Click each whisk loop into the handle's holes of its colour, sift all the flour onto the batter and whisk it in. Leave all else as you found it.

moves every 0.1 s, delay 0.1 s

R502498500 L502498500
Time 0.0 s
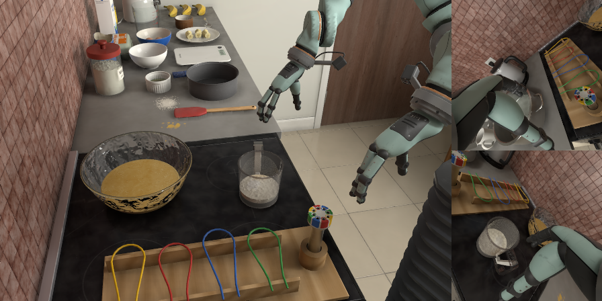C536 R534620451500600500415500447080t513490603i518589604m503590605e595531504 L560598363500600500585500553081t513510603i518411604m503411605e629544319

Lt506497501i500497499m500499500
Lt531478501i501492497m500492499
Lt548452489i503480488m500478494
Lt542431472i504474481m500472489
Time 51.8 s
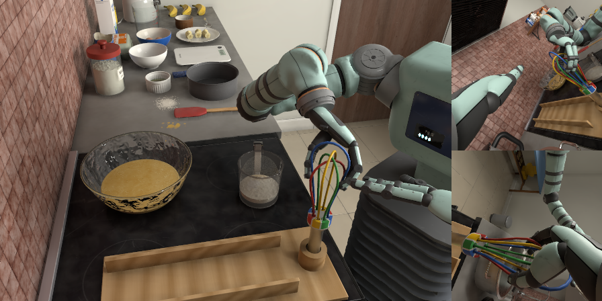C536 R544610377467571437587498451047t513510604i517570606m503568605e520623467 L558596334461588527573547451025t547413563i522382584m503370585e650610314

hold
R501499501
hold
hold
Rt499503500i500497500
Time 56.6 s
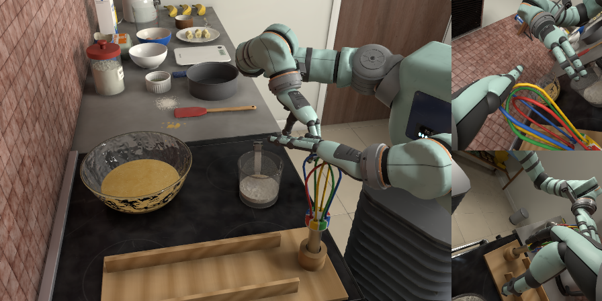C536 R538618412494599489554494416074t513496604i518583606m503582605e519608499 L537609377461588527573547451024t547413563i522382584m503370585e627615323

L500480498500498501500
L500472493502493502500t499500500
L501471485505487503500
L499472469508476505500t500500501i501498497
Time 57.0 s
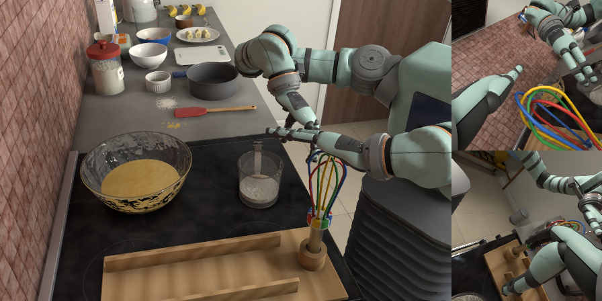C536 R538618411494599489554494416074t513496604i518583606m503582605e519608499 L535603376459588526575548455025t548413562i522381584m503370585e627611323

L494473456511467507500t499499500
L487472458513464509500i501497497e504497498
R501499500 L480472469514465511500t501500500e488501506
L474470491515468512500i500497497e471500516
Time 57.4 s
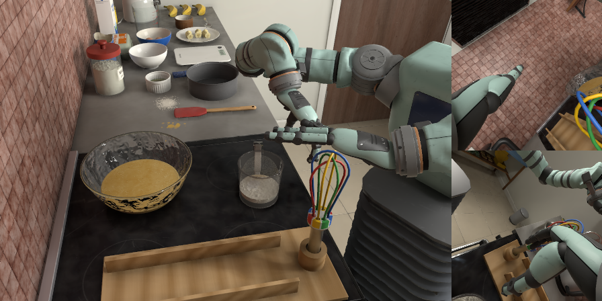C536 R538617411494599489554494416074t513496604i518583606m503582605e519608499 L532591359442580517581559498024t546412562i522381584m503370585e632606320

L473469512515473513500
L480475520512480511500i500499499
L490485519508487507500t499500500
L497493511504494504500
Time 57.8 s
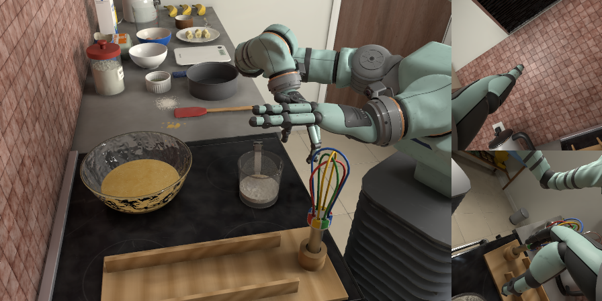C536 R538618412494599489554494416074t513496604i518583606m503582605e519608499 L520579360425566507562566541026t547413562i523379581m503370585e618606328

L501497503501498502500
hold
hold
hold
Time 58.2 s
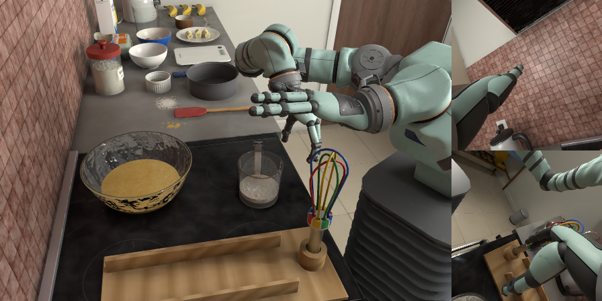C536 R538618412494599489554494416074t513496604i518583606m503582605e519608499 L519577362423563505557567548026t546413562i523378580m503370585e615606331

hold
hold
hold
L501499500
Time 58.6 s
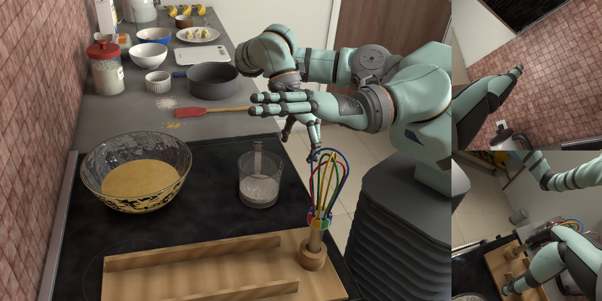C536 R538618412494599489554494416074t513496604i518583606m503582605e519608499 L519577363423563505557567547026t546413562i523378580m503370585e615606331

hold
hold
L502498501
L505501496498503498500
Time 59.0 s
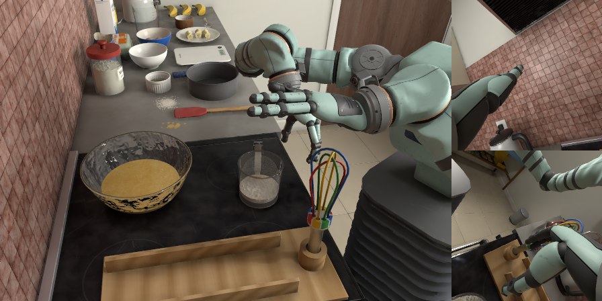C536 R538618412494599489554494416074t513496604i518583606m503582605e519608499 L519577363423563505557567547026t546413562i523378580m503370585e614606331

L510507487494508496500
L519516482490515492500
L528526483486522489500
L531530498484529488500
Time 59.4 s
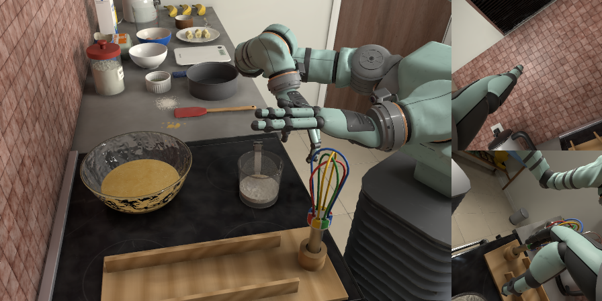C536 R538618412494599489554494416074t513496604i518583606m503582605e519608499 L524583358430571509570565529026t546413562i523378580m503370585e622606326

L529529522484536488500
L522526539486538489500
L514523547489536492500
L508522542491530494500
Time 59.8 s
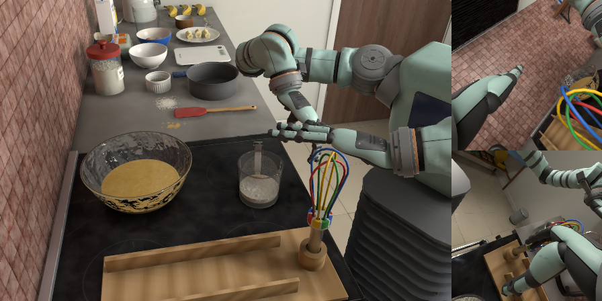C536 R538618411494599489554494416074t513496604i518583606m503582605e519608499 L536596368450584522580554475026t546413562i523378580m503370585e632606320

L504519526494520496500
L502516512497511498500
L502513504
L502511501
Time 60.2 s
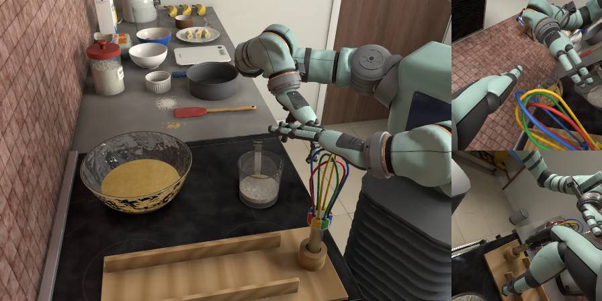C536 R538618412494599489554494416074t513496604i518583606m503582605e519608499 L537605378461588526573547451026t546413562i523378580m503370585e628610322

L501511499
L500511498t501500500
L498512498
L499508498t499500500
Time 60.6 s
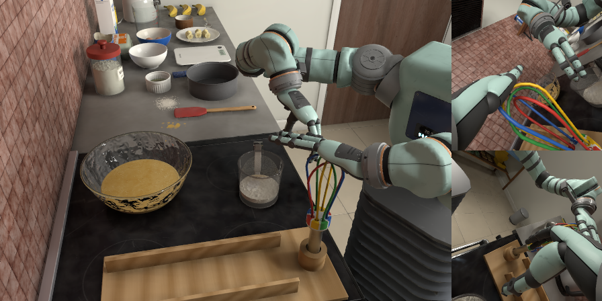C536 R538618412494599489554494416074t513496604i518583606m503582605e519608499 L537609378461588527573547451026t547413562i523378580m503370585e628613322

Lt499500501
hold
hold
L499498500
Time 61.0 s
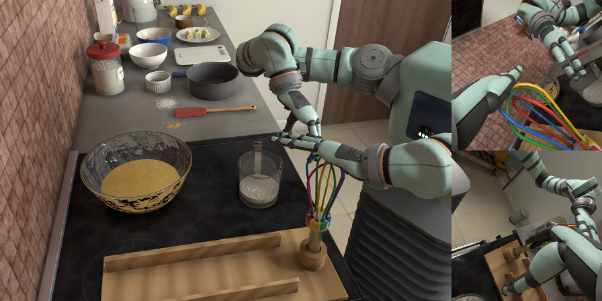C536 R538618412494599489554494416074t513496604i518583606m503582605e519608499 L537609378461588527573547451026t546413563i523378580m503370585e628613322

L500489500500501500500t501500500
L500486502501507501500
L502488504500515501500t501500500
L503491506500522501500
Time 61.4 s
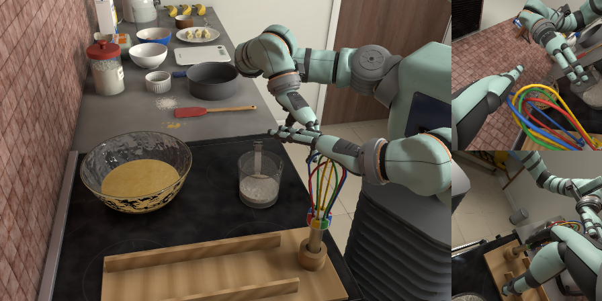C536 R538618411494599489554494416074t513496604i518583606m503582605e519608499 L536606378464588530570547446026t548413563i523378580m503370585e627611323

L502494507500526501500
L500496505500524500500t499500500
L500496504500518500500
L501497503501510500500
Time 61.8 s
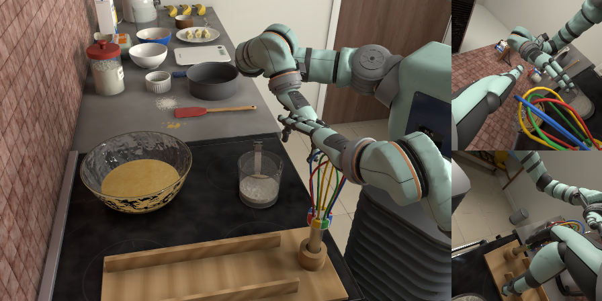C536 R538618412494599489554494416074t513496604i518583606m503582605e519608499 L537604380476588540546547425026t547413563i523378580m503370585e619612328

hold
hold
hold
hold
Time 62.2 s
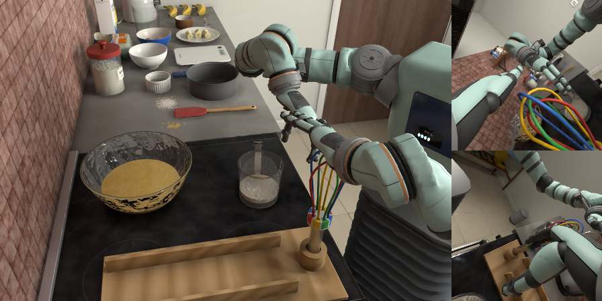C536 R538618412494599489554494416074t513496604i518583606m503582605e519608499 L537604381478588542542548423026t546413563i523378580m503370585e616611330

hold
L501499499
hold
hold
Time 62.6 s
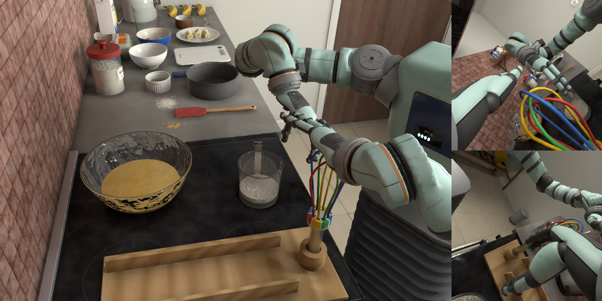C536 R538618412494599489554494416074t513496604i518583606m503582605e519608499 L537604381478588542542548423026t546413563i523378580m503370585e616611330

hold
hold
hold
hold
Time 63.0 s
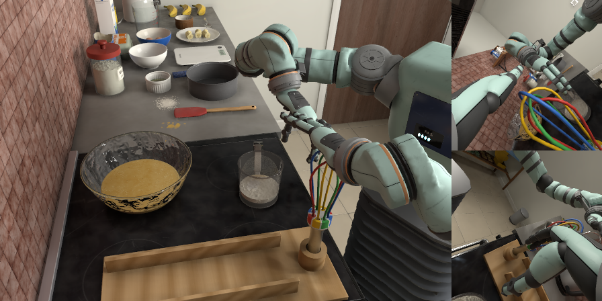C536 R538618412494599489554494416074t513496604i518583606m503582605e519608499 L537604381478588542542548423026t546413563i523378580m503370585e616611330

hold
hold
L503504502499500501500
L505509503
L503511501
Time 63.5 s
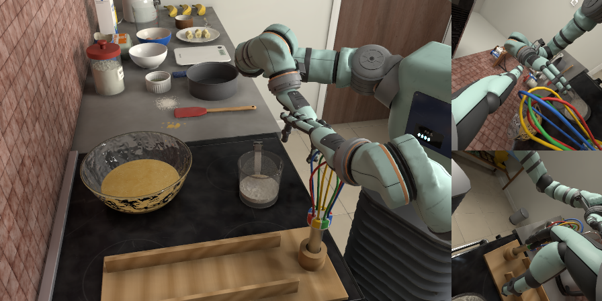C536 R538618412494599489554494416074t513496604i518583606m503582605e519608499 L537605381478588542542547423026t546413563i523378580m503370585e616612330

L499510498
L497512497
L497515497t499500500
L497514498
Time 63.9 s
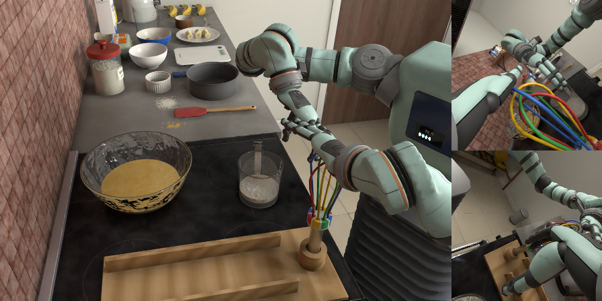C536 R538617412494599489554494416074t513496604i518583606m503582605e519608499 L537607381478588541542547422026t546413562i523378580m503370585e617614330

hold
Lt501500501
Lt502501501
Lt500500501
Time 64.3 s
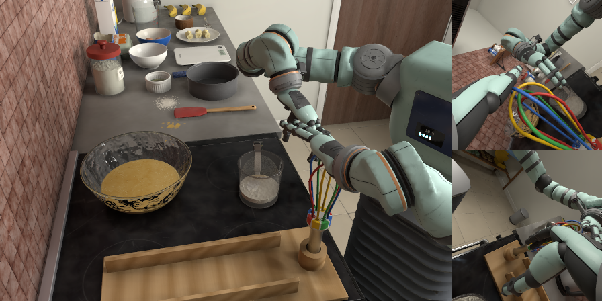C536 R538618412494599489554494416074t513496604i518583606m503582605e519608499 L537608381479589541543546422025t545412562i523378580m503370585e616613330

Lt501501501
L499503501t502501501
L500490501
L500480498502496503500
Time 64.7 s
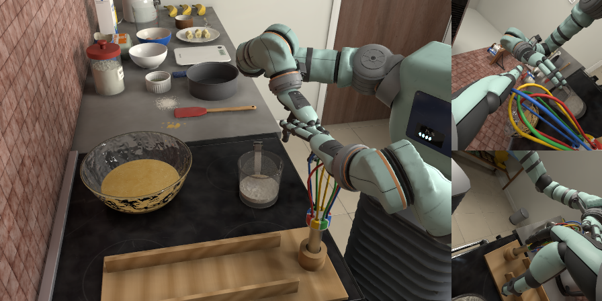C536 R538618412494599489554494416074t513496604i518583606m503582605e519608499 L537607381479589540543545422026t547413563i523378580m503370585e616613330

L500473493504489503500
L494472479505479503500t499499500
L485473463506469504500
L478475457508462505500t501500500
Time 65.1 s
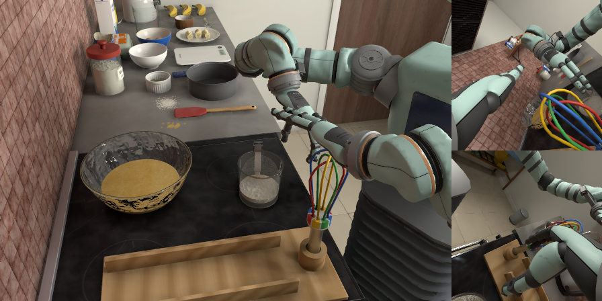C536 R538618412494599489554494416074t513496604i518583606m503582605e519608499 L533597374467586539558551436026t548413563i523378580m503370585e619609328

L475477457509458506500t501500500
L479479468510462506500
L486481481510468507500
L491483492510472507500t499499500e501496500
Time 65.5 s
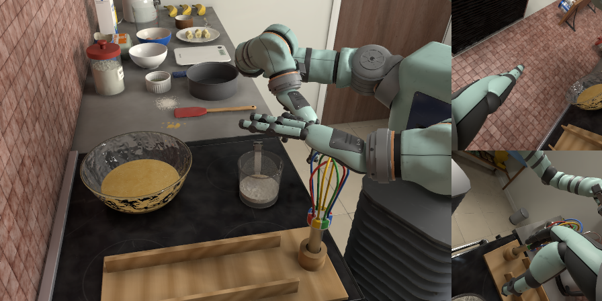C536 R538618411494599489554494416074t513496604i518583606m503582605e519608499 L523587358443578524577562484026t548413563i523378580m503370585e626603323

L494483501510475507500e491502505
L497483509512475507500e485505509
L500483515514475507500e478506514
L502485517513478506500e478505515
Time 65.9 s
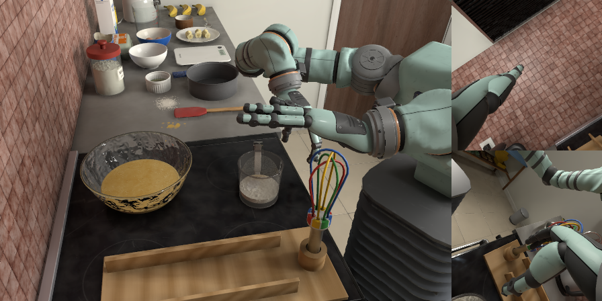C536 R538618412494599489554494416074t513496604i518583606m503582605e519608499 L520580359428569512569568524026t547413562i523378580m503370585e624602324

L503490515510482505500e480503515
L503494509506489503500
L503497503
L503499500500499500500
